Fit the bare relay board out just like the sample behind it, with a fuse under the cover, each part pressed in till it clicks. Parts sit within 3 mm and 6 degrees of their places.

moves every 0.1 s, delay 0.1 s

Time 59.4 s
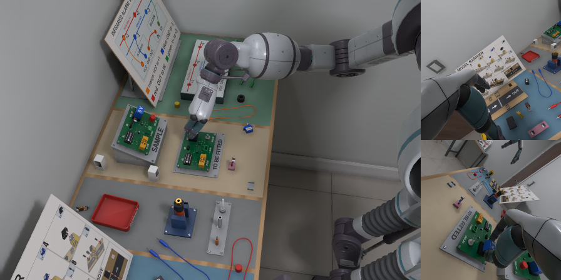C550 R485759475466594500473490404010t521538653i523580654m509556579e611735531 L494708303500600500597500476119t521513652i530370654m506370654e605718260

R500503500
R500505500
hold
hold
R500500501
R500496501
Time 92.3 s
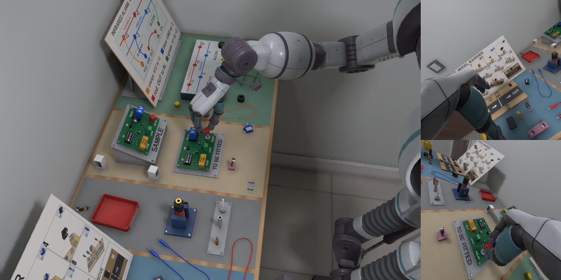C550 R496756475497600497413496450002t522542653i525573654m509556578e619734534 L494708303500600500597500476119t521513652i530370654m506370654e606718260

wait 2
R500501500
R501503500500501500500
R502505501
R501506501
R500506500
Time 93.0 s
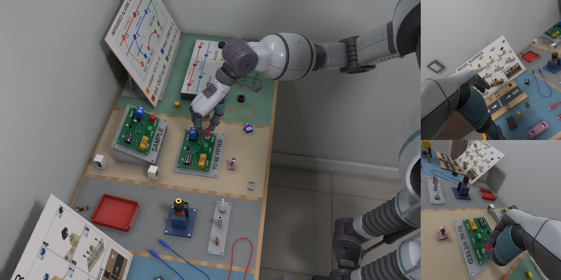C550 R496758475497600498413496451002t522542653i525573654m509556578e620734534 L494708303500600500597500476119t521513652i530370654m506370654e606718260

R500506499t506522492
R500506500
R500506500
R500500500
hold
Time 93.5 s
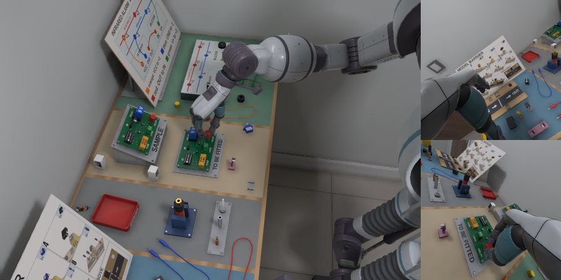C550 R496760475497600498413496451003t523542653i525573654m509556578e621734533 L494708303500600500597500476119t521513652i530370654m506370654e606718260

hold
hold
hold
hold
hold
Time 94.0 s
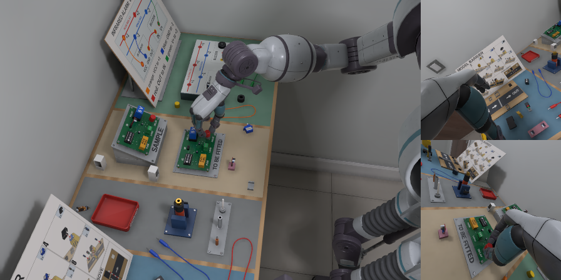C550 R496760475497600498413496451003t524542653i525574654m509556578e620734533 L494708303500600500597500476119t521513652i530370654m506370654e606718260

R500501500
R500502500
R500503500
R500503500
hold
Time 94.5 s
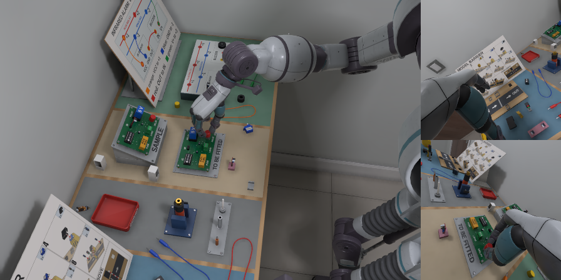C550 R496760475497600498413496451003t524542653i525574654m509556578e621734533 L494708303500600500597500476119t521513652i530370654m506370654e606718260

R500501500
hold
hold
hold
R500503500t505528489i504473489
R500505500t504530488i504472488
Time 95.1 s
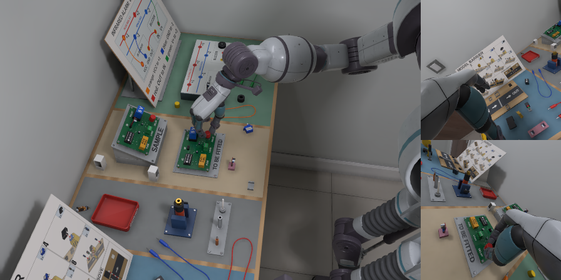C550 R496761475497600498413496451003t524542653i525574654m509556578e621734533 L494708303500600500597500476119t521513652i530370654m506370654e606718260

R500506499
R499505499t505530488i505471487
R499507500
R500508500
R500508500
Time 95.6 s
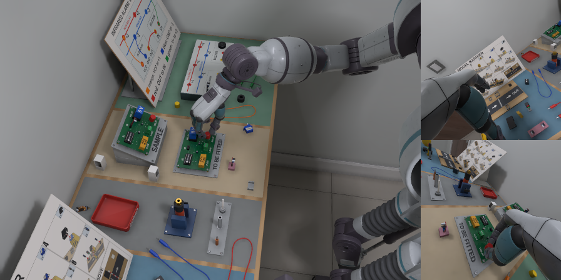C550 R496762475497600498413496451002t523542653i524573654m509556578e621735533 L495708303500600500597500476119t521513652i530370654m506370654e606718260

hold
hold
hold
R499504500t502516495i502485495
R499501500t500499500i500499500
Ri500501500
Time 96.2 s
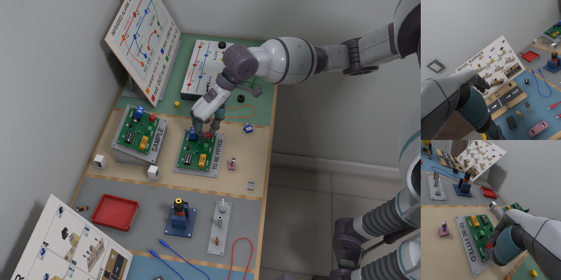C550 R496762475497600498413496451002t523542653i524573654m509556578e621735533 L495708303500600500597500476119t521513652i530370654m506370654e606718260

hold
R500501501t501500500i500501500
Ri500501500
Rt500499500i499502500
R500501500
Rt500499499
Ri500499500
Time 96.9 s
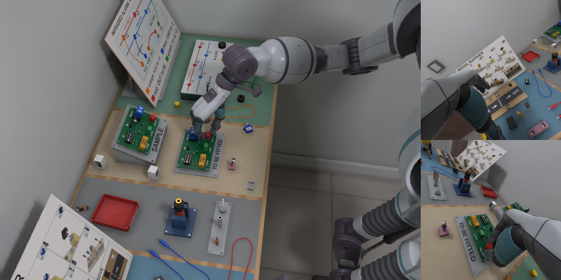C550 R496763475497600498413496451008t523539653i524577655m509556578e621735533 L494708303500600500597500476119t521513652i530370654m506370654e606718260

Rt499499500i500499500m500500502
Ri500501500m500498508
Rm500499506
R500495500
R500487500m500498505
R500480500t499500500m500498505
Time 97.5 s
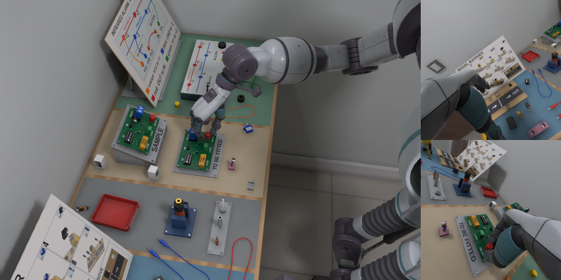C550 R496762475497600498413496451009t522538653i524578655m509555585e621735533 L494708303500600500597500476119t521513652i530370654m506370654e606718260

R500479500m500499505
R500483500m500500503
R500491500m500501502
Ri500501500m500501502
hold
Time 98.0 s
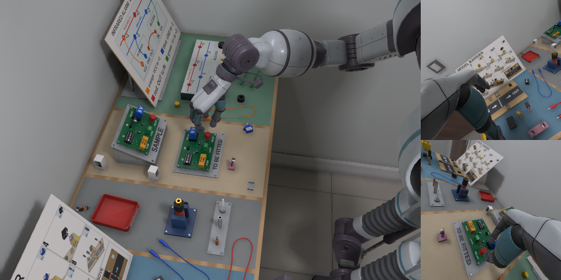C550 R496754475497600498413496451008t521538653i524578655m509553591e619733535 L494708303500600500597500476119t521513652i530370654m506370654e606718260

hold
Rt500498501i499503501
Rt499488503i498515503
Rt500471503i498530502m500500501
Rt500459500i499537499
Rt501461496i500535495
hold
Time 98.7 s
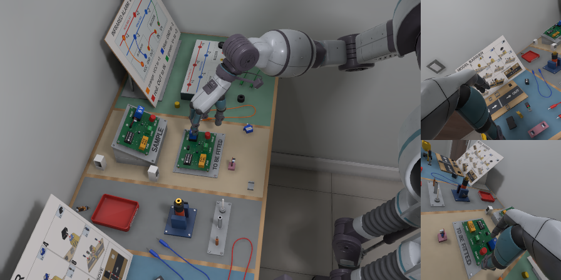C550 R496754475497600498413496451049t521511656i521607657m509554593e619733535 L494708303500600500597500476119t521513652i530370654m506370654e606718260

hold
hold
Ri500501500
hold
hold
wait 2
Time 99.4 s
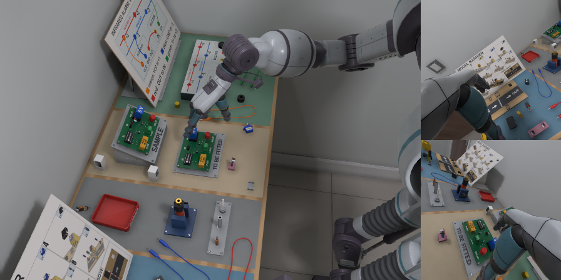C550 R496754475497600498413496451085t522487652i522629653m509554593e619733535 L494708303500600500597500476119t521513652i530370654m506370654e606718260

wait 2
R501500498500501500500t500505501i500493502
R503500496500502500500t500509501i500489502
R505501494500503500500t500511501i500487501
R506501494500504500500t500511500i500488500
R507501493500505500500t500511500i500490500
R507500493500506500500t500511500i500490500
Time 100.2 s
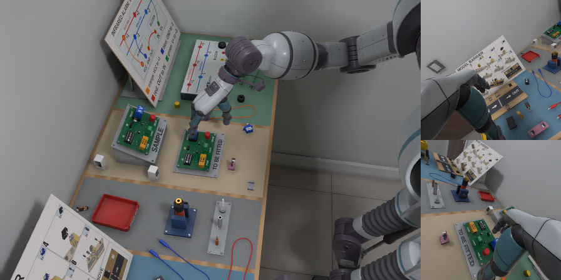C550 R498754473497600498411496454066t522498653i522614654m509554593e620734534 L494708303500600500597500476119t521513652i530370654m506370654e606718260

R508501492500507499500t500510500i500489495
R508501491500508499500t500510495i501489489
R508501491501508499500t501511487i502490484
R508501491501508500500t502510484i503491485
R508501492501508500500i502491491
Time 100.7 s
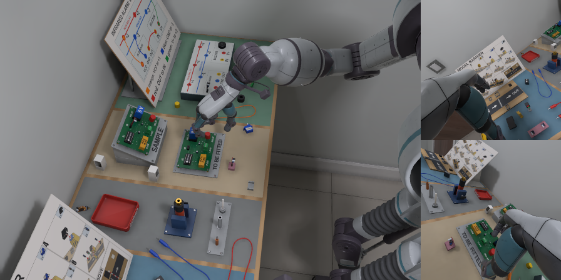C550 R502754469498600498406497466039t522516648i523596644m509554593e623738529 L494708303500600500597500476119t521513652i530370654m506370654e606718260

R507501492500508500500t501506491i502491497
R507500492500508499500t500508495i501490500
R507501492501509499500t500510497i501490500
R507501493501509500500t500509499i500495500
R506501493501508500500i500496500
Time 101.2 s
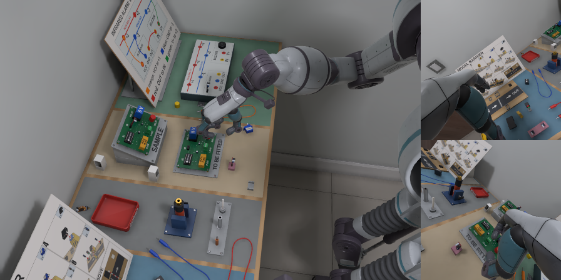C550 R506755465498600499402498480019t524528633i526581635m509554593e625742524 L494708303500600500597500476119t521513652i530370654m506370654e606718260

R507500493500508500500t500507500i500498500
R507500492500508499500t500499500
R507501492500509499500t501503498i502492497m500500497
R507501492501509499500t500499500i500499500m499500500
R507501492501508500500t500503500i500501500
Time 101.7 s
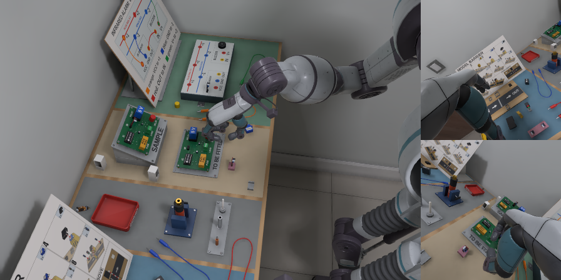C550 R509755461499600499400499494010t524535633i527576635m509554593e627747517 L494708303500600500597500476119t521513652i530370654m506370654e606718260

R508501492501508500500t500500501i499502501m500500501
R508501491500508500500t501507498i501494498m500500498
R508501491500508499500t500501500i500501500m500501500
R507501492501507499500t500502501m500500501
R507500493501506499500t499499501
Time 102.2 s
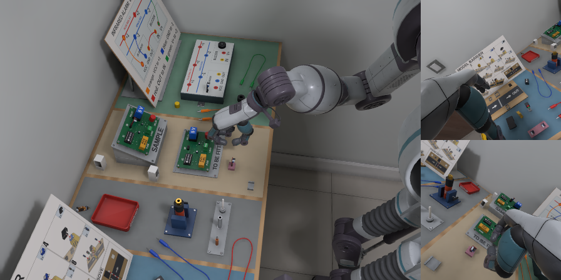C550 R513756457499600499400499509003t525540632i527572634m508554591e629751509 L494708303500600500597500476119t521513652i530370654m506370654e606718260

R506501493500505500500
R506500494500505500500
R505501494
R504500495500503499500
R503501497
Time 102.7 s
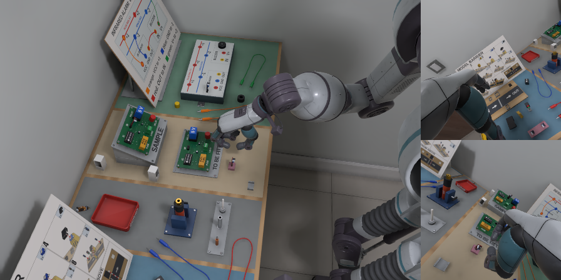C550 R516756454500600499402500518006t524539633i527577635m508554593e630753504 L494708303500600500597500476119t521513652i530370654m506370654e606718260

R503500497500502500500
hold
hold
hold
hold
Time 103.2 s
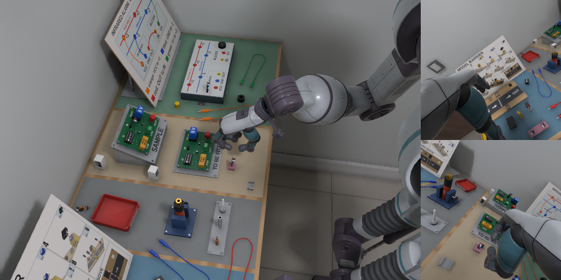C550 R517756453500600499402500520006t524539633i527577635m508554593e630754502 L494708303500600500597500476119t521513652i530370654m506370654e606718260

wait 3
R497509494501499500500
R495518490
R495522490
R497517494
R499510498
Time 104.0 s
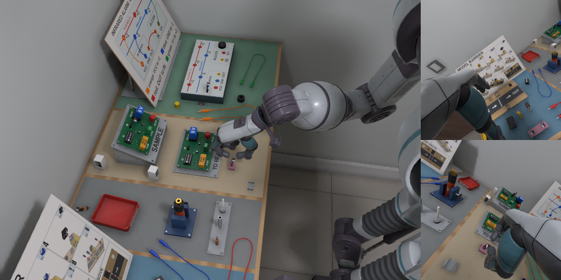C550 R516762450500600500402500519006t524539633i527577635m508554593e631755500 L494708303500600500597500476119t521513652i530370654m506370654e606718260

hold
hold
R500501500t500503500i500499500
Rt500506500i500496500
hold
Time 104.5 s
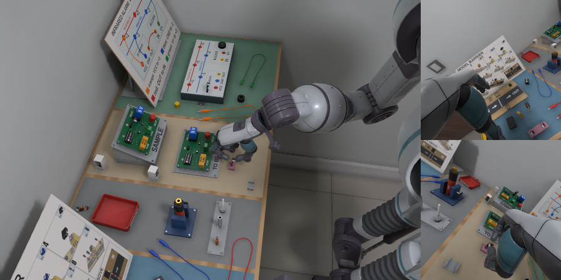C550 R516764449500600500402500519005t524540633i527576635m508554593e632755500 L494708303500600500597500476119t521513652i530370654m506370654e606718260

Rt500504500i500496500
Rt500503500i500496500
Ri500496500
Rt500503500i500496500
Rt501502498i501498498m500500499
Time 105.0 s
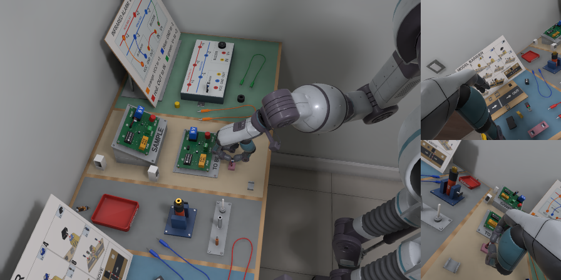C550 R516764449500600500402500519000t524546633i527571635m508554593e632755500 L494708303500600500597500476119t521513652i530370654m506370654e606718260

R500500500m500500497
Rt501504498i501497498
Ri500496499m500500497
Rm500500497
Rt500505498i500495499m500500497
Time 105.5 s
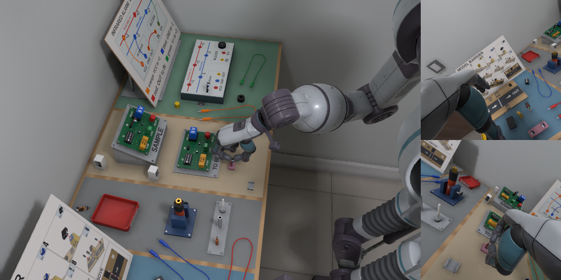C550 R516764449500600500402500519000t524546633i527570635m509554590e632755500 L494708303500600500597500476119t521513652i530370654m506370654e606718260

Rt501506497i501495498m500500497
R500497500t501507497m500500497
R500492500i501494497
R494486502
R485484507t501508496i501493497m500501498
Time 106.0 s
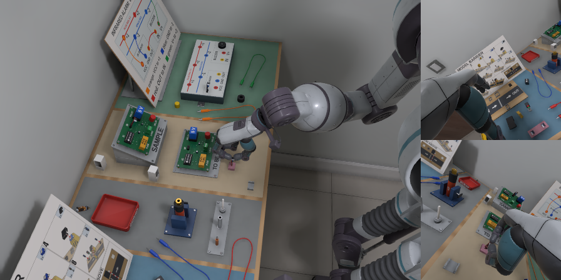C550 R515762449500600500402500519000t524546634i527570635m509554585e632755499 L494708303500600500597500476119t521513652i530370654m506370654e606718260

R472484513
R460486519t501510495i501492496m500501498
R453488522500500501500e461493508
R451490523i502491495m500500498e462491509
R455494521t502511494m500500498
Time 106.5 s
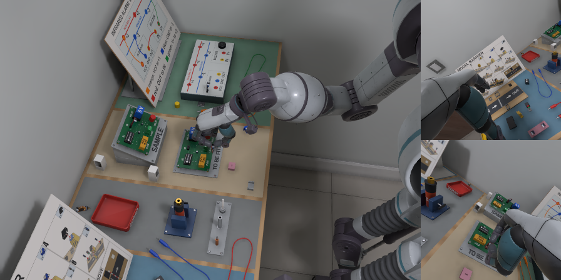C550 R498755457500600500402499519000t524546634i527570635m509555583e617753501 L494708303500600500597500476119t521513652i530370654m506370654e606718260

R461498518499500501500
R471504514t502512494i502489494m500500498
R481508509
R490508505
Rt502513493m500500499
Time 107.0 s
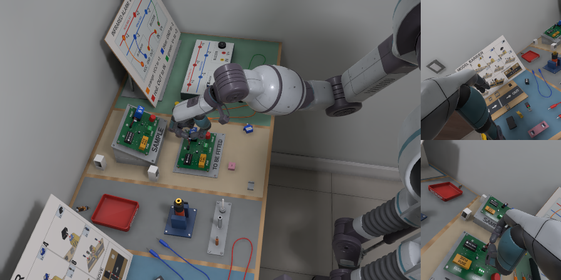C550 R483756465499600499402500519000t524546634i527570635m509555580e604750503 L494708303500600500597500476119t521513652i530370654m506370654e606718260

R499501501
R500500500500500501500
hold
hold
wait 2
R501501500500500501500
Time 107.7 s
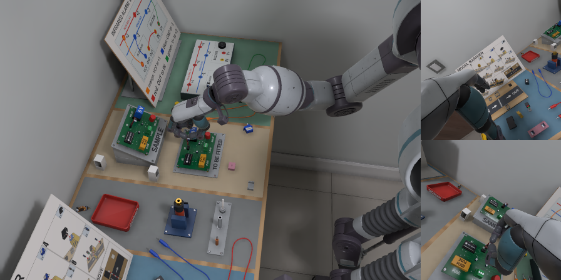C550 R482756465498600499402498519000t524546634i527570635m509555579e605750503 L494708303500600500597500476119t521513652i530370654m506370654e606718260

R501503501501500503500
R501506501501500503500
R501507500500500502500
R501507500
R500506500
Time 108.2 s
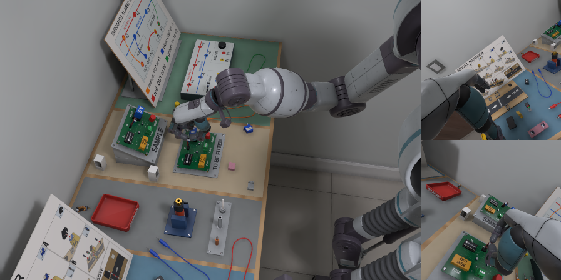C550 R482759465495600500402495519000t524546634i527570635m509555579e608751503 L494708303500600500597500476119t521513652i530370654m506370654e606718260

R500506500
R500507500
R500508500
R500510500
R500511500
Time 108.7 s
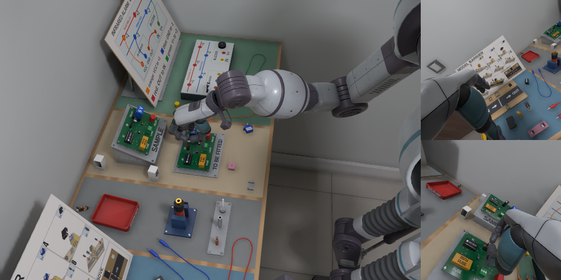C550 R482760465494600500402495519000t524546633i527570635m509555579e609751503 L495708303500600500597500476119t521513652i530370654m506370654e606718260

R500512500
R500500500
hold
hold
hold
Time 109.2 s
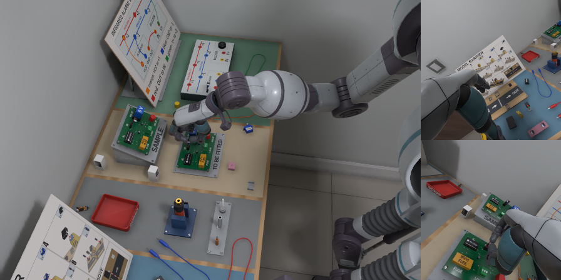C550 R482761465495600500402495519000t524547633i527570636m509555579e609752502 L494708303500600500597500476119t521513652i530370654m506370654e606718260

hold
hold
R500503500
R500504500
R500505500 L500501500
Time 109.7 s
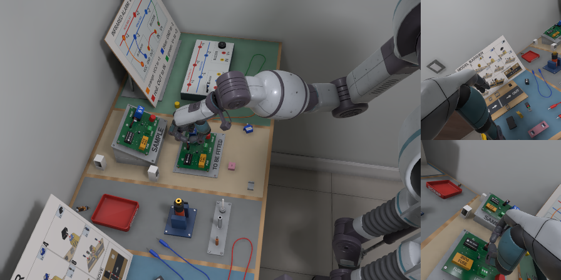C550 R482761465495600500402495519000t524547633i527570636m509555579e609751502 L494708303500600500597500476119t521513652i530370654m506370654e606718260

hold
hold
hold
R500503500t501506497i501494497
R500501500t500500501i500499500
Rt500499500i500501500
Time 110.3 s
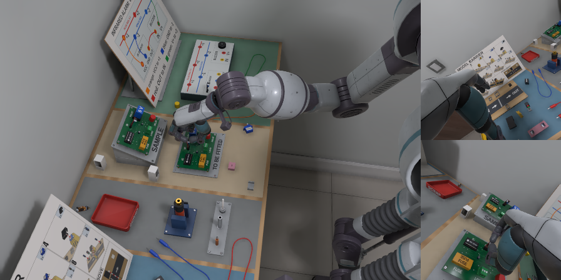C550 R482761465495600500402495519000t524547633i527570636m509555579e609752502 L494708303500600500597500476119t521513652i530370654m506370654e606718260

Rt500499500
Rt500499500i500502500
Rt500498500i500502500
Rt500496500i499504500
Rt500495500
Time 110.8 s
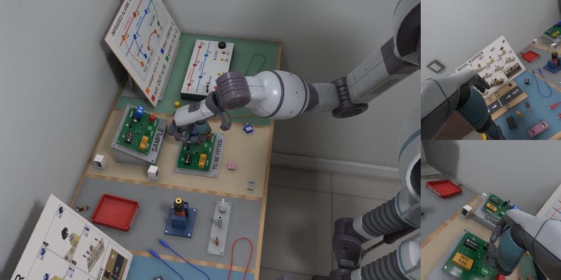C550 R482761465495600500402495519000t524545633i527572635m509555579e609752502 L494708303500600500597500476119t521513652i530370654m506370654e606718260

Rt500498500m500499503
Rm500499507
Rm500500507
Rm500500508
Rm500500507
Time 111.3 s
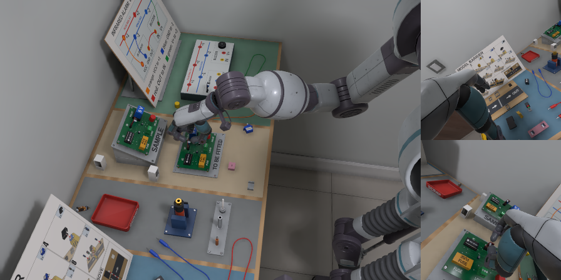C550 R482761465495600500402495519003t524542633i526575636m509554585e609752502 L494708303500600500597500476119t521513652i530370654m506370654e606718260

hold
hold
R500495500m500500501
R502489501m500500501
R512480503
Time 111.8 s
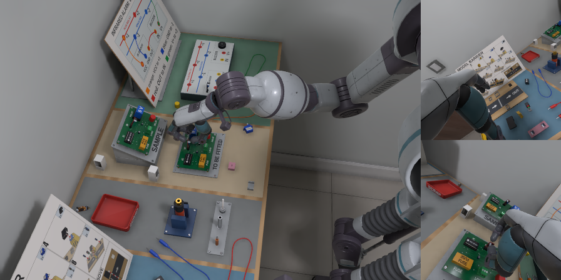C550 R482761465495600500402495519003t524542633i526575636m509554592e609752502 L494708303500600500597500476119t521513652i530370654m506370654e606718260

R525473505
R539467508
R548464510
R551464511
R548466510
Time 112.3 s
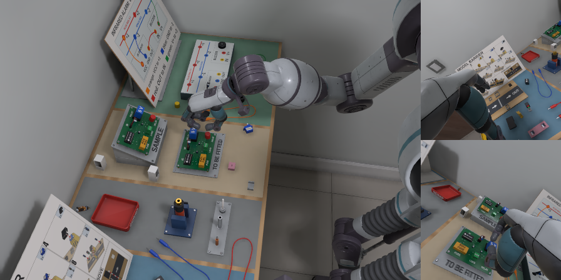C550 R496747468494600500402494519003t524542633i526575636m509554593e616750507 L494708303500600500597500476119t521513652i530370654m506370654e606718260

R539473508e516493517
R529480506e510494514
R516489503e504496507
hold
hold
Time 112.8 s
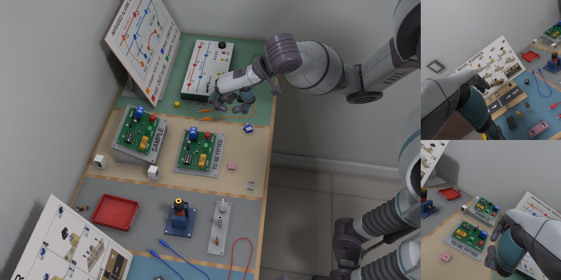C550 R514735472494600500402494519003t524542633i526575636m509554593e624748514 L494708303500600500597500476119t521513652i530370654m506370654e606718260

R500501500
hold
hold
hold
hold
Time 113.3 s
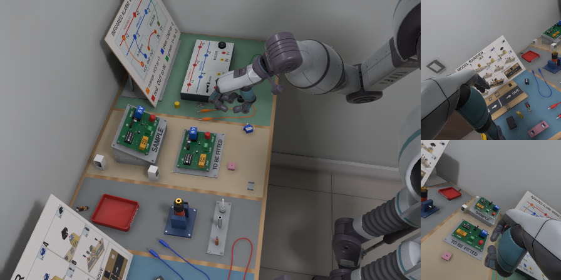C550 R514735472495600500402495519003t524542633i526575636m509554593e624748514 L494708303500600500597500476119t521513652i530370654m506370654e606718260

hold
hold
hold
hold
hold
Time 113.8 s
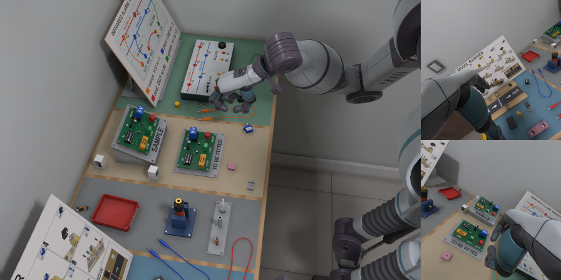C550 R514735472495600500402495519003t524542633i526575636m509554593e624748514 L494708303500600500597500476119t521513652i530370654m506370654e606718260

done
